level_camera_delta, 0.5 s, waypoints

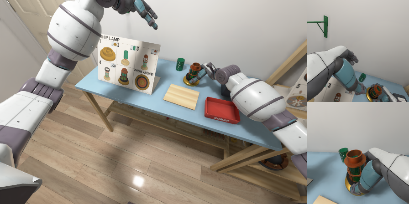R 279 526 651, -56 78 28, 37 -6 93, 80, tips 22 8 153, 34 109 154, 9 109 154. L 2 195 659, 77 64 2, 3 0 -100, 95, tips 21 0 153, 29 -115 155, 6 -115 155. Base. Camera 570, 0 78 62, 100 0 0

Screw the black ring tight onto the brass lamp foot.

R498504499499577499485t501527498i498483500m500484498 L500500500500500500499t500499500i500501500m500501500 B500500500
